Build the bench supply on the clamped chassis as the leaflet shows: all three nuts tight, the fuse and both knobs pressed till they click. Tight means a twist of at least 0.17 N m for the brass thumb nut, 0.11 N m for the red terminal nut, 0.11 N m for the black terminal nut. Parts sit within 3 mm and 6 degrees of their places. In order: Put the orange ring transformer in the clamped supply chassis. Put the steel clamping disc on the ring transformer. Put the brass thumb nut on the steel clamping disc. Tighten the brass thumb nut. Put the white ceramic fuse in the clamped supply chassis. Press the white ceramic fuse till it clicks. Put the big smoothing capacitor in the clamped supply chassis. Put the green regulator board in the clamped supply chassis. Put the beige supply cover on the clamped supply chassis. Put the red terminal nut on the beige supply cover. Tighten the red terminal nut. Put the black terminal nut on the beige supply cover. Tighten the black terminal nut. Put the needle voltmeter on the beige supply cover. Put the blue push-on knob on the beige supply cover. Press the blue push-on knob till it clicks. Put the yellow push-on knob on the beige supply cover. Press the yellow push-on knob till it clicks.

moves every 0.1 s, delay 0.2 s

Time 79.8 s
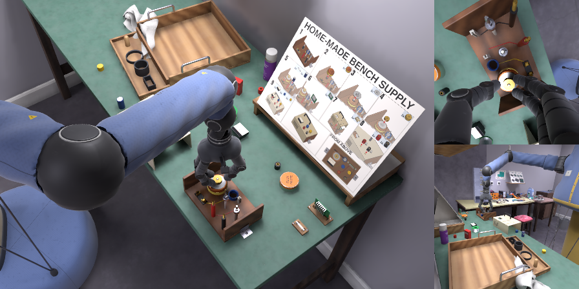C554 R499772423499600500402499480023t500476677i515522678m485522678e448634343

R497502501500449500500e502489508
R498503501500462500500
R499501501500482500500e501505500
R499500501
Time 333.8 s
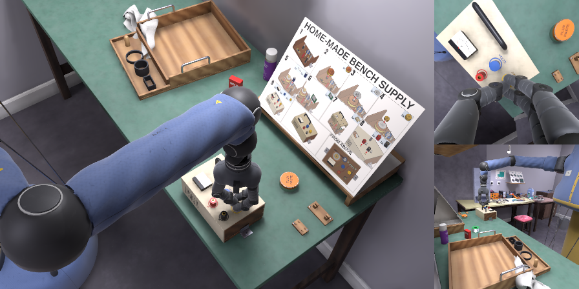C554 R509761398500600500600500492000t500494674i515504676m485504676e437642324

R498507501t500519489i500485492m500486493
R498508501t500523487i500482491m500483491
R498508500
R498508500m500484492
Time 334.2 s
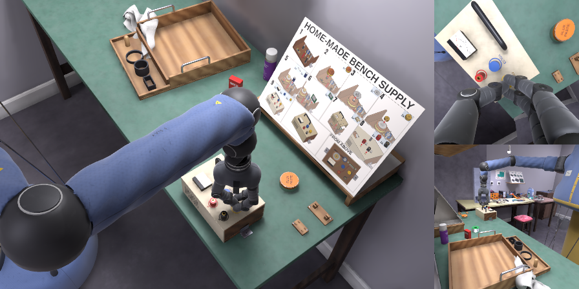C554 R509762398500600500600500492000t500495673i515502675m485503675e438643324

hold
R498506500
R498502500
R498499500
R498496501
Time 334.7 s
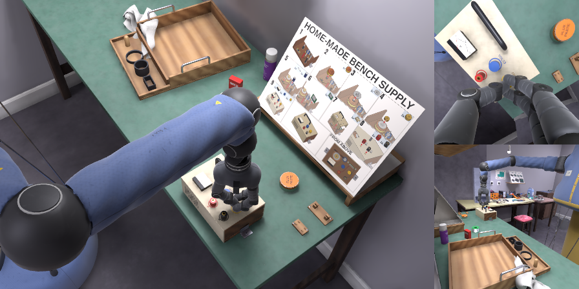C554 R509762398500600500600500492000t500495673i515502676m485503675e438643324

R498495501
hold
hold
hold
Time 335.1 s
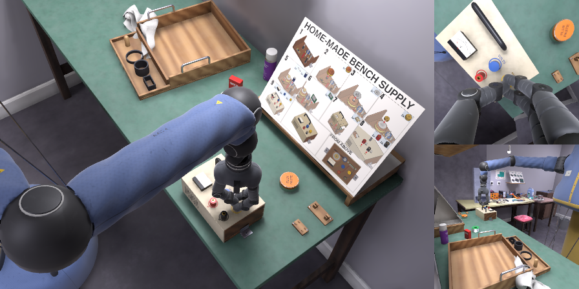C554 R509761398500600500600500492000t500495673i515503676m485503675e437643324

hold
R498498500t500517490i500486492m500487493
Rt500503497i500499498m500500498
R499497501t500487502i500514501m500514502
Rt500480503i500520502m500520503e502498503
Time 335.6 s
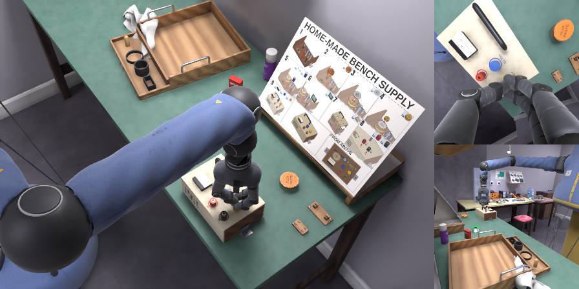C554 R509761398500600500600500492000t500495673i515503676m485503675e437643324

R499498501
Rt500490502
Rm500503500
Rt500500501i500501500
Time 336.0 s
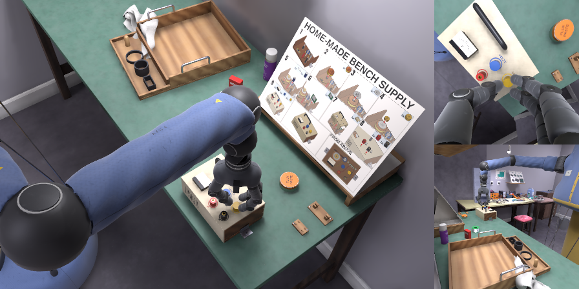C554 R509760398500600500600500492022t500477676i515521678m485521678e437642324

hold
Rt500501500
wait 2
R499500501500500498500
R499501501500500495500
R498503501500500494500
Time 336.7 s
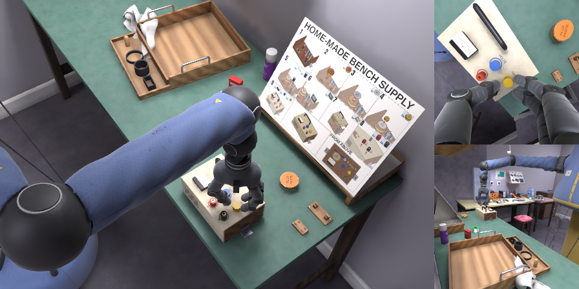C554 R509760398501600500600499492024t500476677i515523678m485523678e437642324

R498505500
R498507501
R499507501
R499504501
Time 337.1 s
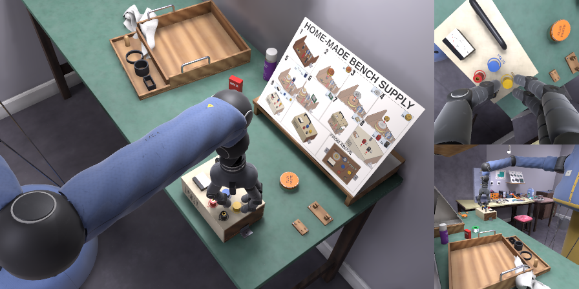C554 R509763397506600500600494492024t500476677i515523678m485523678e436643322

hold
hold
R498498501
hold
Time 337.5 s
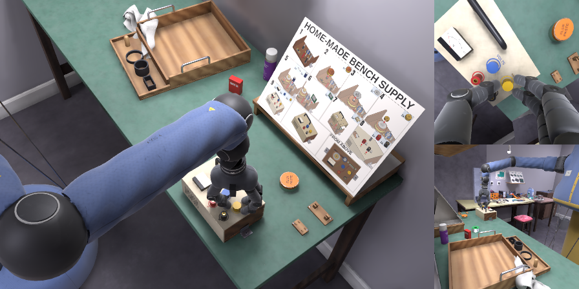C554 R509765397506600500600494492024t500476677i515523678m485523678e436644322

R499499501
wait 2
Rt500505500i500496500m500496500
Rt500506500m500495500
Rt500506500i500495500
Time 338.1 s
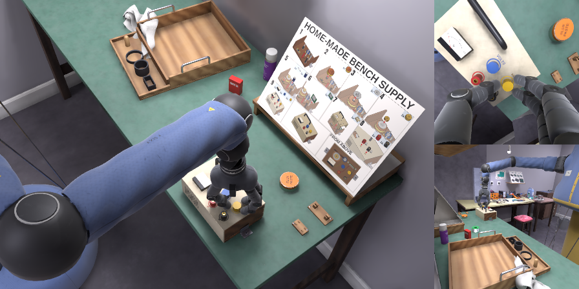C554 R509765398506600500600494492023t500477677i515522678m485522678e436644322

Rt500505500i500495500m500495500
Rt500500499i500495500m500495500
Rt500502499i500501500m500499500
Rt500506498i500499499m500498499
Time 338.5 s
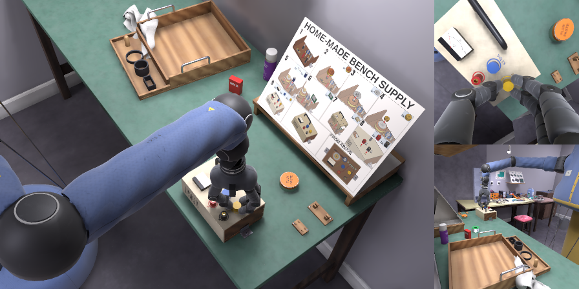C554 R509765398506600500600494492013t500481677i515516678m485517678e436644322

Rt500510497i500497498m500496498
Rt500511496i500494498m500494497
hold
Rm500494498
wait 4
R500497501
R500496501
hold
R499495501
hold
hold
R500497501t500507498i500497499m500495499
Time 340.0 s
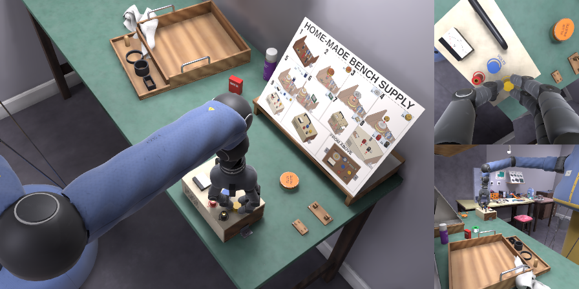C554 R509765398506600500600494492011t500483677i515515677m485516678e436644322

R500498501t500502499i500499499m500498499
R499497501t500499500i500501500m500501500
R499496501t500498500i500503500m500503500
Rt500497499i500504500m500504500
Rt500497499i500505500m500505500
Rt500497500i500503500m500503500
Rt500497500
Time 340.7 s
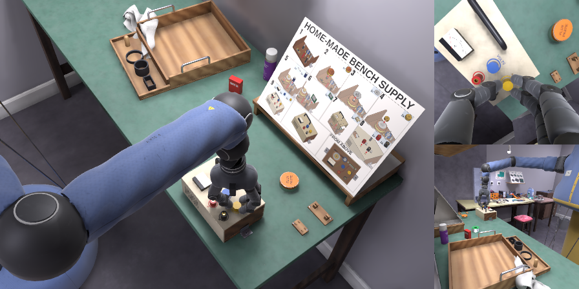C554 R509764398506600500600494492017t500480677i515518677m485520678e436644322

R499497501t500495500i500504501m500503500
R498487501t500490500i500510501m500509500
R498476501500500499500t500492500m500508500
R495464501499500494500e490487489
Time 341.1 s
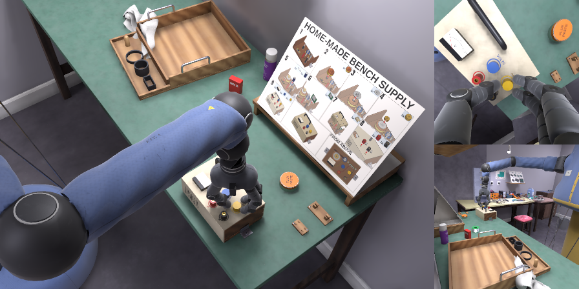C554 R509762398506600500600494492029t500473677i515524678m485525678e436643321

R492458500499500488500e483484482
R488458500499500483500e476488474
R484464501499500479500e473495471
R482469502499500478500e473498472
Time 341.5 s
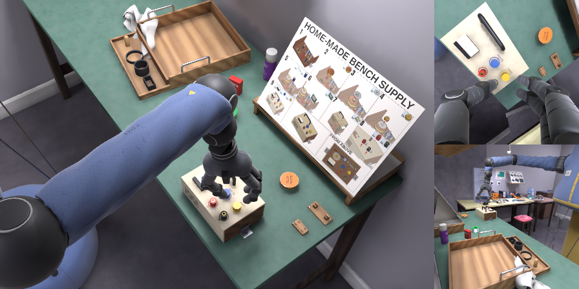C554 R507747398521598499597479492040t500468677i515530678m485530678e428637314

R481471502499500479500
R482475502500500484500
R485479502500500489500
R491487501500500494500
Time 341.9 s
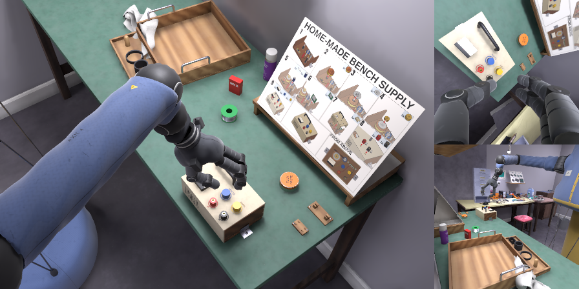C554 R500735398549587498587451493040t500468677i515531678m485530678e418636304

hold
hold
R499499502
hold
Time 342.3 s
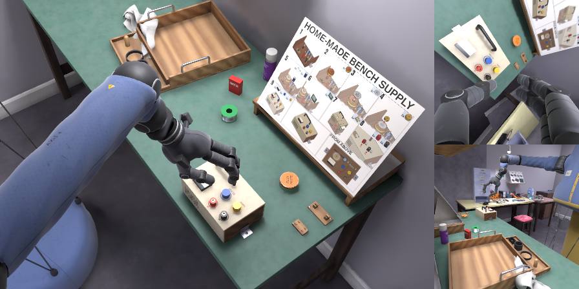C554 R498732398553585498584447493040t500468677i515531678m485530678e416636302

hold
hold
hold
hold
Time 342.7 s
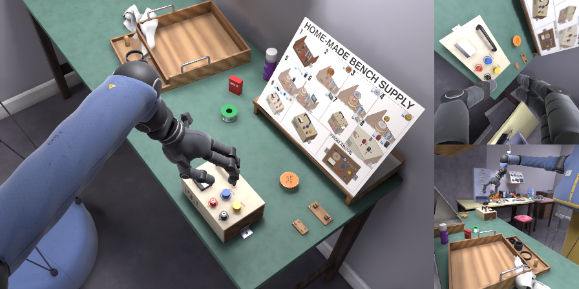C554 R498732398553585498584447493040t500468677i515531678m485530678e417636302

hold
hold
hold
hold
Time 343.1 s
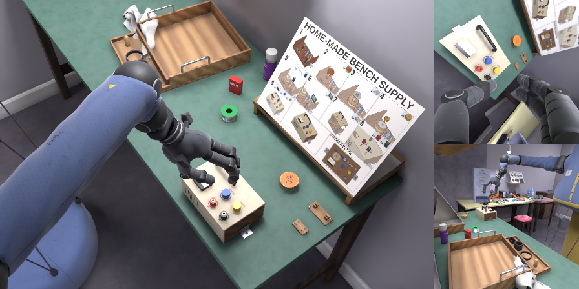C554 R498732398553585498584447493040t500468677i515531678m485530678e417636302

hold
hold
hold
hold
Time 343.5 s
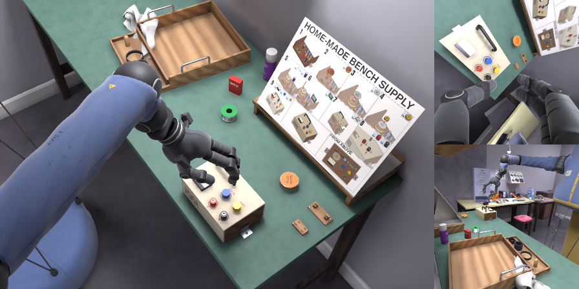C554 R498732398553585498584447493040t500468677i515531678m485530678e417636302

done
